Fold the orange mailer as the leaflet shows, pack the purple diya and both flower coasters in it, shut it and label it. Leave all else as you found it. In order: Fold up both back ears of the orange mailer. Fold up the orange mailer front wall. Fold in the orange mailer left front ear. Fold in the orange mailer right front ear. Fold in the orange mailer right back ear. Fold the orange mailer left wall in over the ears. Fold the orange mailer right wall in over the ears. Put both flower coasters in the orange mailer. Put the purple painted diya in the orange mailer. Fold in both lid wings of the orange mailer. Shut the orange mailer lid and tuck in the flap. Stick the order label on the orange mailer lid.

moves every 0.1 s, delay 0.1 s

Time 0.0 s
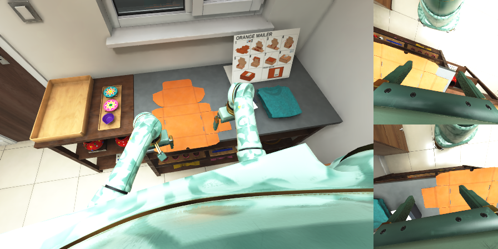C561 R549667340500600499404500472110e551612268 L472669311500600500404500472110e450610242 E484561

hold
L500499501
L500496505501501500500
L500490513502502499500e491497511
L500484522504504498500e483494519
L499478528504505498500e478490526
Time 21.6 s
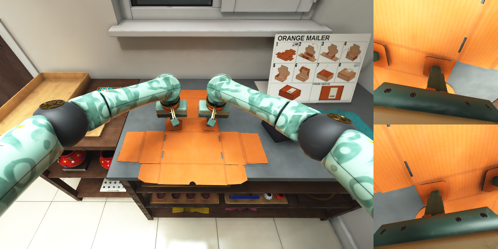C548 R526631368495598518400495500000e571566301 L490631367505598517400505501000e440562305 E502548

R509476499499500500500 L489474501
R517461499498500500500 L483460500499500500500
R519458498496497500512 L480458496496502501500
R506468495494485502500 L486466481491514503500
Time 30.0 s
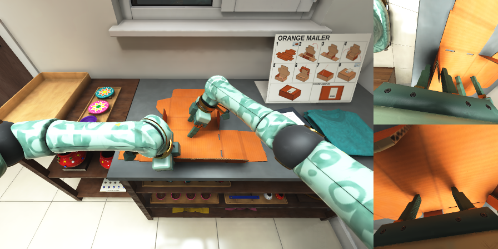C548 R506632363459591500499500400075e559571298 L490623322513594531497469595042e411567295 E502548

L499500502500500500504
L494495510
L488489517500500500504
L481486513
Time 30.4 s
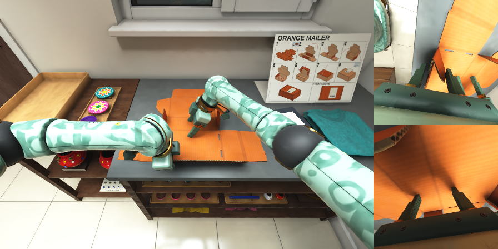C548 R506632363459591500499500400075e559571298 L489622323513594531497469595048e410567295 E502548

R502503497500499499489 L474486505
R510486490500499497500e527499500 L470483497
R521466482500500494492 L471478493500500500504
R528455472500500493500 L481474487
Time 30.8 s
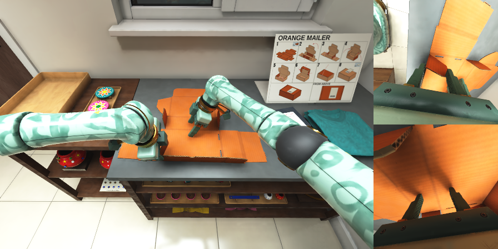C548 R507630361460592500500500400064e564572298 L480616325514594531497469595052e402562291 E502548

R531459464499500493497 L493475486499500500505
R533466459499500493500 L509484502493501498500
R534472454499500492496 L523492520487502495506
R535478451498500492500 L531497528484503494500
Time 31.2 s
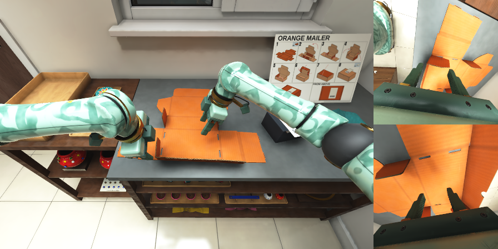C548 R520613348470595501499501400054e587568296 L476607323515595528497473596061e397556291 E502548

R534483449498499493500 L533499528484503494506
R532491447500500494500 L535505524486503494500
R531500445501500495500 L537512520490502493504
R530507444501500496500 L537520514495501494500
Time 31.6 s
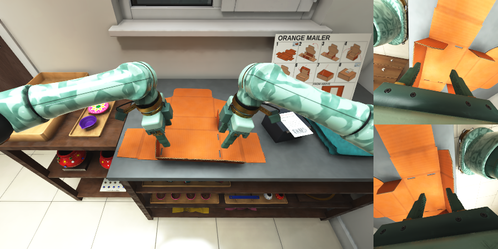C548 R535606325480598503499503400050e610562286 L491607335525597503500497600077e415558300 E502548

R528513446502500497500 L536526508499500494503
R524524456506501497500 L533531504501500495500
R520535469510502497500 L529534503501500496500
R512539489512502498500 L521533501
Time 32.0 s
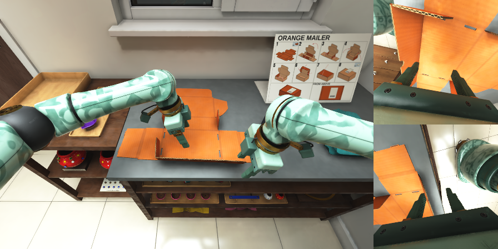C548 R546614306485598511498511401050e622566272 L506618339533594499501500600080e427567301 E502548

R505536504511501500500 L513531500
R501523507507501500500 L505525499
R500508503 L501519499
R499500500501500500500 L500513499
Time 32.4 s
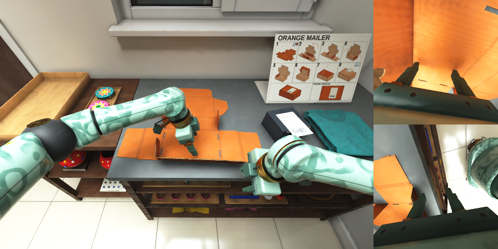C548 R549627307486596524496523403050e623572266 L510630339534594500501500600080e432572299 E502548

L500510499
L500507499
hold
hold
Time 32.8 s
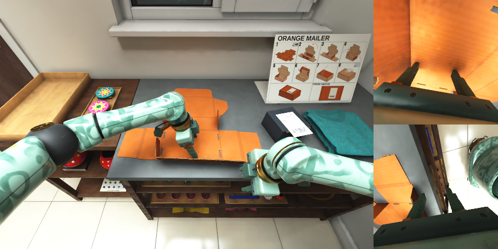C548 R549627307486596524496524403050e623572267 L511632340534594500501500600080e432573299 E502548

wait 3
R501500501
hold
hold
R500500501
hold
R499500503501501500503
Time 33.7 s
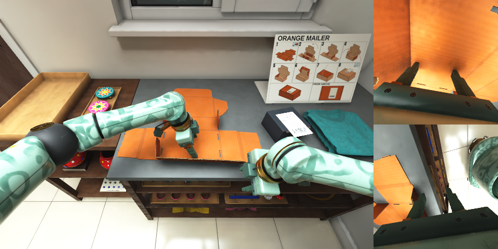C548 R549627307486596524496524403050e623572267 L511632340534594500501500600080e432573299 E502548

R495498514504502500500
R491496526506503500504
R492495530505503500500
R494494529
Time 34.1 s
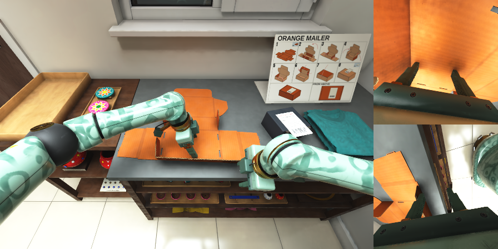C548 R547626313487595529494528404054e621573269 L510632340534594500501500600080e432573299 E502548

R490494527
R485494526
R480495519501500500503
R476497512
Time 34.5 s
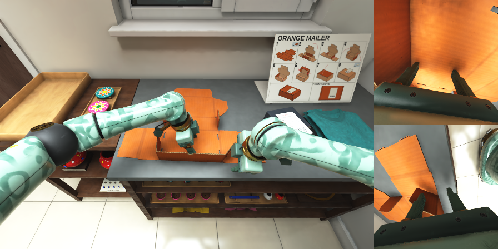C548 R542624324487594531492530405054e615574276 L511632340534594500501500600080e432573299 E502548

R472499506
R471500502500500500485
R472501498
R476502495500499500481
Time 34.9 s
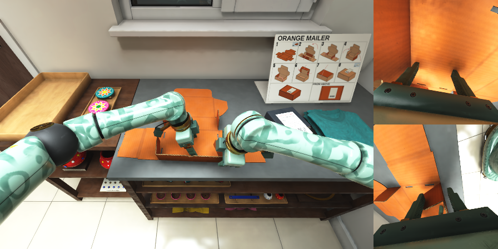C548 R531623327488594531492530405043e605575283 L511632340534594500501500600080e432573299 E502548

R484502494
R492501495500500500476
R497501497
hold
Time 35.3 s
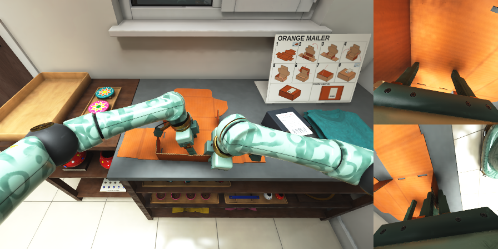C548 R524624324488594531493530405010e600577286 L510632340534594500501500600079e432573299 E502548

hold
hold
L501500499
R500500500 L502494498
R509500495501498500500 L511493493500499500500
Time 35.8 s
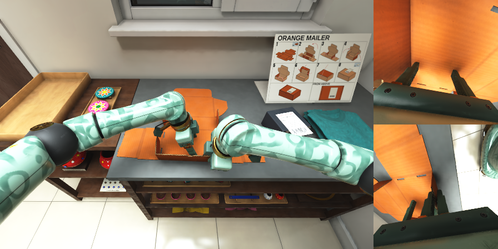C548 R524624324488594531493530405009e599577286 L511631339534594500501500600080e432573299 E502548

R519500490500497500500 L517496489500497500500
R516500492 L514506491
R507500497500500500535 L505512496
R500500499 L500510499
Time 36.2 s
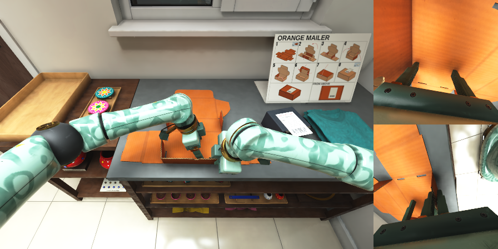C548 R529624322487594531495531405009e604576283 L515632337534594501498500600080e434573300 E502548

L499507499500500500500
hold
R501499502499500500504
R506494510
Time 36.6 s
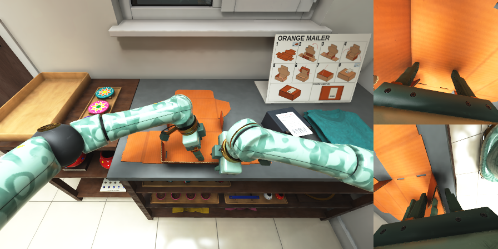C548 R529624322487594531495531405048e605576283 L516632337535594501498500600079e435574299 E502548

R513489517500500500504
R520487512
R526487503
R529483496
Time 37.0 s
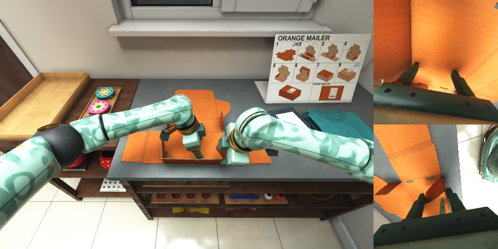C548 R535619326487594531495530405052e608573282 L516632337535594501498500600079e435574299 E502548

R528478492500500500504
R520475488
R510476490499500499514
R501486516497500498500
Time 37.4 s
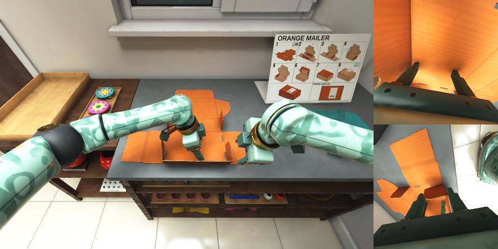C548 R545610322487594531495531405069e618567277 L516632337535594501498500600080e434574300 E502548

R495498546494500496515
R493503561492499495500
R493503563492499494515
R493503563493500494500
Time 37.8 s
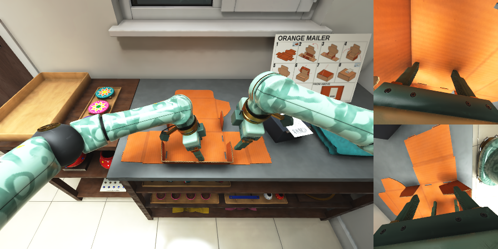C548 R544608340492597522497522402098e610563286 L516632337535594501498500600080e435574299 E502548

R493505562494500495510
R494515554494500496500
R495527544494500496500
R497537525496500497500
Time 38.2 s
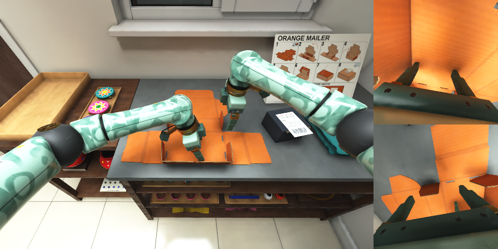C548 R541613364498599510499510401110e587561298 L516632337535594501498500600080e435574299 E502548

R498540509498499499500
R500529501
R499513500
hold
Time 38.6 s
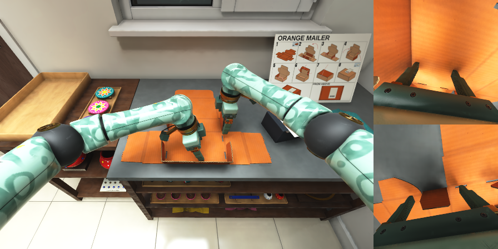C548 R540626368499600506500506400110e574565300 L516632337534594501498500600080e434574299 E502548

hold
hold
hold
R500500493
R500498487499500500500
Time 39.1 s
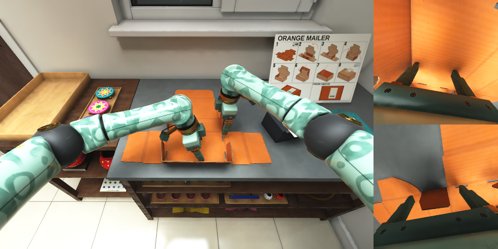C548 R540626368499600507500507400110e574565300 L516632337535594501498500600080e435574299 E502548

R500491485496500500500
R500483485492500500500
R499476482486500500500
R500474478483500500500
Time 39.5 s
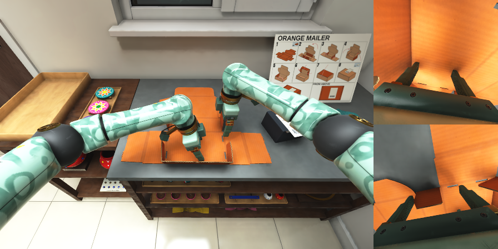C548 R540622362500600502500502400110e579565300 L516632337535594501498500600080e435574299 E502548

R499478473485500500500
R500485470490500500500
R500493469493500500500
R500501469
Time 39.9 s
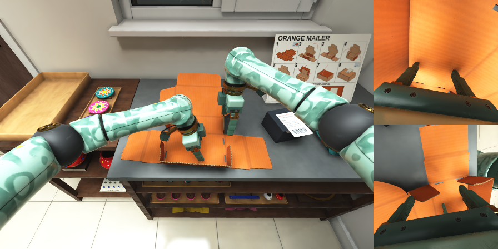C548 R540612352500599484499484401110e580560301 L516632337535594501498500600079e435574299 E502548

R500508470497500500500
R500514472499500500500
R501517475502500500500
R501519479505500500500
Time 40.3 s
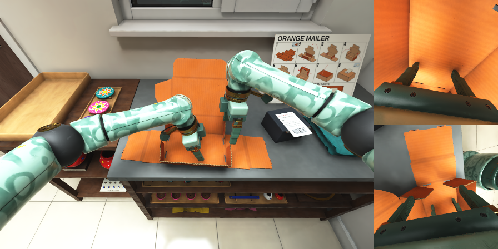C548 R540611342499599487499487401110e590561298 L516632337535594501498500600079e435574300 E502548

R501518486505500500500
R501516495503500500500 L498503500500500501484
R501515505501500499500 L491482500500500503500
R501517511502500499461 L481458500500500505480
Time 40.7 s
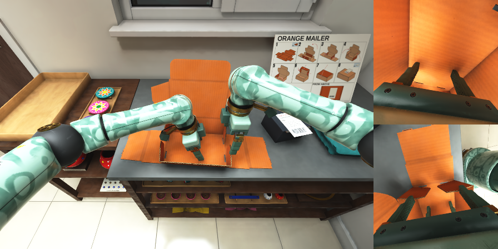C548 R539613337499600499499499400110e597564294 L516632337534594501499500600065e435574300 E502548

R501517508 L471446500499498507500
L463452500498493509479
R502512501 L454465500496481511500
L447477500495469513483
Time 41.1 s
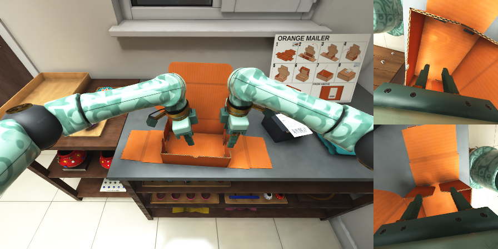C548 R539614340499600503500503400070e596565294 L504613336525597502494500600024e426561303 E502548

L441487501494463514500
L439494501494461514495
R502511501498500499500 L438502503495460510500
L438510506496459506500
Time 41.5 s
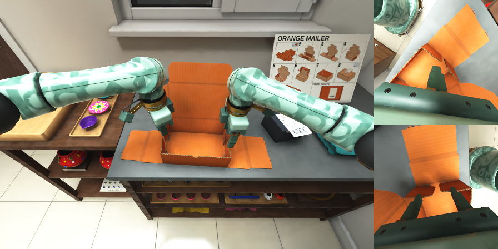C548 R539614340499600503500503400070e596565294 L478607336504600502441501581000e410547300 E502548

L439518509498459503500
L441523511499459501500
L442526511499459501500
L446528511499462501500
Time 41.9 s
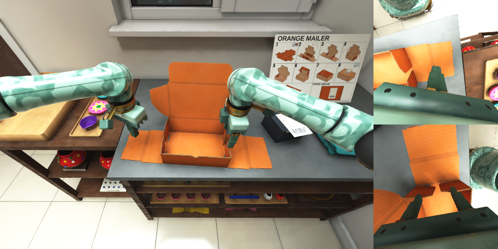C548 R539614340500600503500503400070e596565294 L455613338500600500408500539000e399548294 E502548

L462534507500474500500
L482537504500488500500
L495531502
L500521502
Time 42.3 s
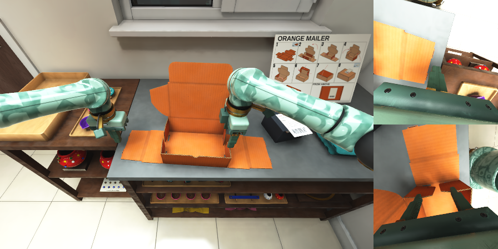C548 R539614340500600503500503400070e597565294 L439627341500600500400500501000e393553288 E502548

L500513501e502503501
L501510500
L501505501
hold
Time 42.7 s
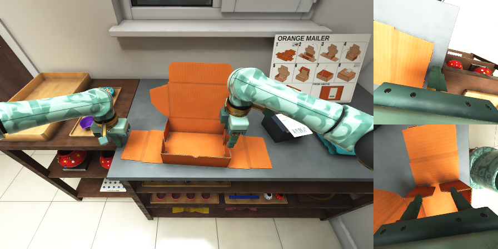C548 R539614340500600503500503400070e596565294 L438633341500600500400500501000e394556289 E502548

L500502501500500500500
hold
R502511501497500500482
R502513500
R501514500496501500500
R501510500
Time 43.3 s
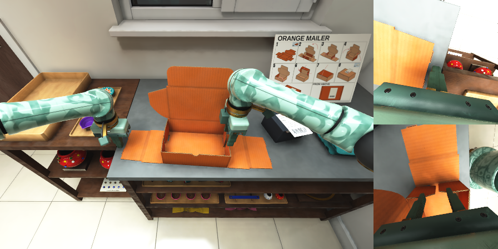C548 R539615339499600502500502400050e596566294 L438633341500600500400500500000e394556288 E502548

hold
R502510501498500499500
hold
hold
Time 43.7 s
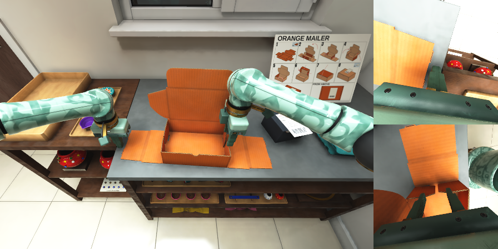C548 R539615339499600500500500400050e596565294 L438633341500600500400500500000e394556289 E502548

hold
L508502505500503500500
L515502509500506500500
L514498508
R501510501 L507493504500502499500
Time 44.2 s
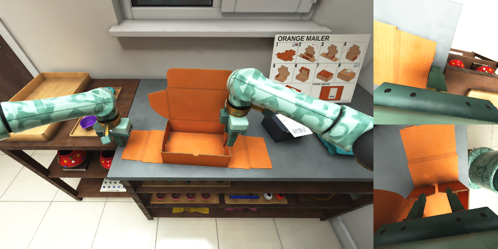C548 R540615340500600500500500400050e596565294 L441633342500600500400500504000e396556290 E502548

L506485502500500495500
L509479501500500490500
L515476500499500484500
L520478499498500477500
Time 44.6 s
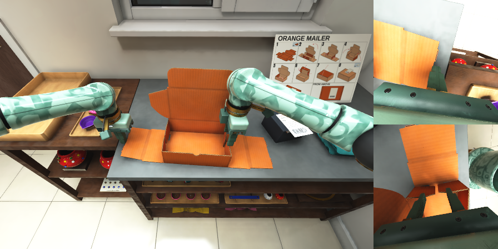C548 R540615340500600500499500400050e596565294 L443628343505600500400505506000e395554289 E502548

L522491499497501466500
L522500499497500459500
L523484500499499470500
L531461500
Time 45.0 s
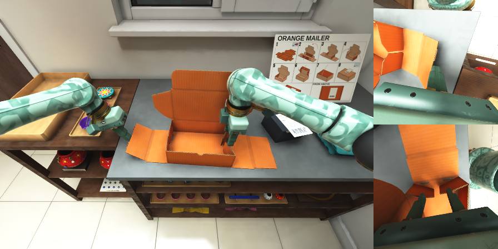C548 R540616340500600500499500400052e596565294 L450623342547588496412547505000e389559283 E502548

L542452499500500500500
L547458497500500506524
L544475497500500505500e519483521
L539490497500500502540
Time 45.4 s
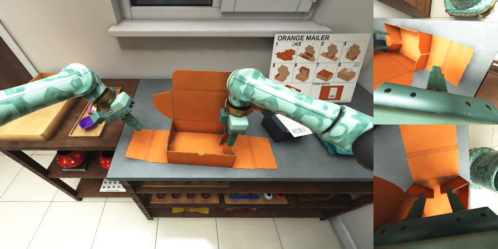C548 R540616340500600501499501400052e596565294 L468605342552586497415552505022e394552289 E502548

L536503498500500500526
L534512498500500499521
L528522498
L521527499500500500500
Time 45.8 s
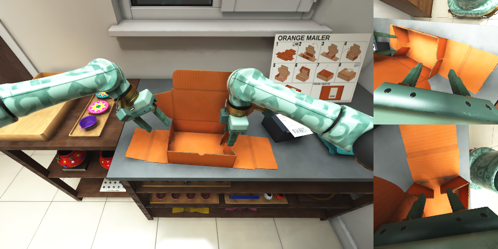C548 R540616340500600501499501400052e596565294 L481606341551586497414551505070e400553293 E502548

L516525499501500503500
L513521499501500506500
L505521500501500513500
L497522501502500518486
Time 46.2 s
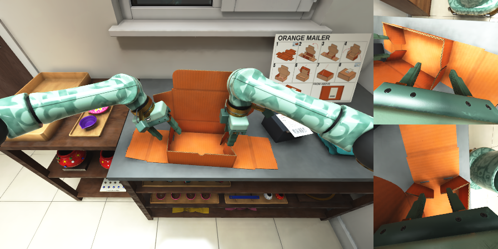C548 R540616340500600501499501400052e596565294 L489618340546589497411546505070e409558298 E502548

L493519502506499520500
L491516503510498521490
L492512506518497520500
L494508510525497517500
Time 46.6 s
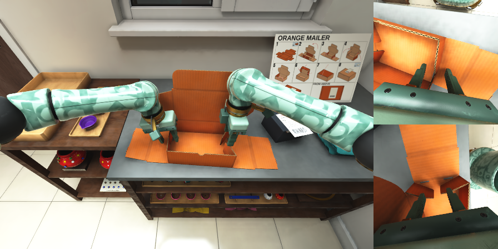C548 R540616340500600501499501400052e596565294 L486625341521598505402521506046e415555301 E502548

L495503513528498511500
L496500514527499505460
L498500509518500502460
L498500504507500501482
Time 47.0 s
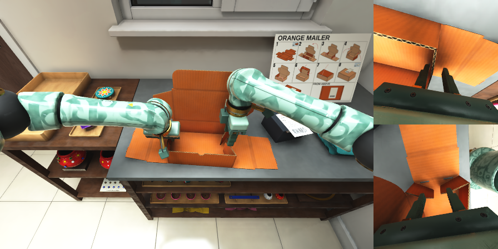C548 R540615340500600500499500400052e596565294 L484627346503589545400500506008e417554302 E502548

L498501503501499500500
hold
hold
L497501503500498501530
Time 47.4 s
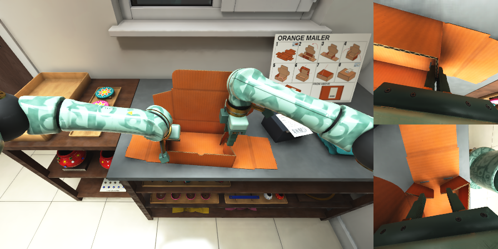C548 R540616340500600500499500400052e595565294 L485627346504588547400501508006e416555302 E502548

hold
hold
hold
R500509498 L501498500
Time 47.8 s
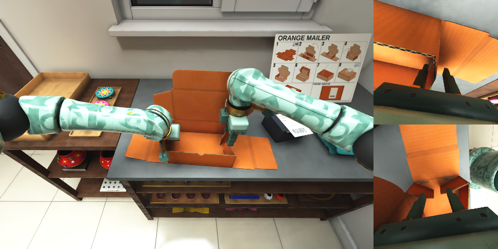C548 R540616340500600500499500400051e596565294 L484627347503588547400500506036e417555302 E502548

R504509498 L507487495500500500500e504489503
R508509497 L513473490500501500500
R512509497 L511459486
R513509497 L501453486498501500479
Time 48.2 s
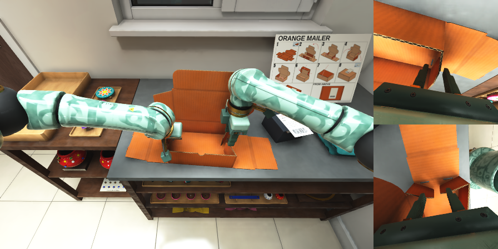C548 R541616339499600500500500400050e597565293 L487621345503588547400500507036e418551303 E502548

R510510498 L476462494489500501500
L453477503480500502478
L441489507477500501500
L439497507477500499500
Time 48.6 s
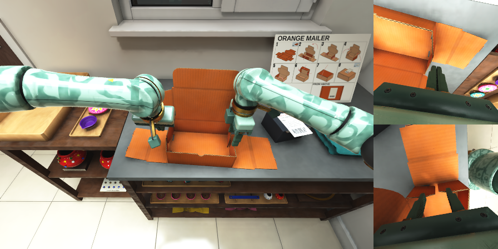C548 R544615339499600500500500400050e599565292 L478606342502594534400500507000e409540300 E502548

L440508506480500497500
L443519506485501495500
L453533504489501494500
L465543503492500494500
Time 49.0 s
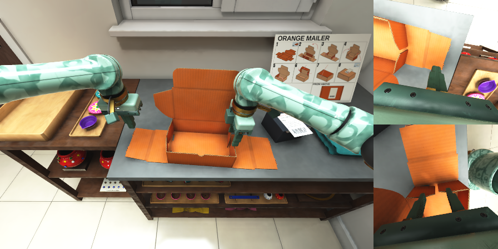C548 R544615339499600500500500400050e599565292 L450610344509600505401508508000e395544290 E502548

L479547502496500496500
L491543502499500497500
L499531501500500498500
L501520500
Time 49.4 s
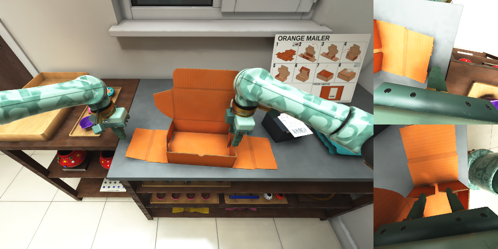C548 R544615339499600499500499400050e599565292 L443627344515599499401515507000e394552289 E502548

L502509500
hold
hold
hold
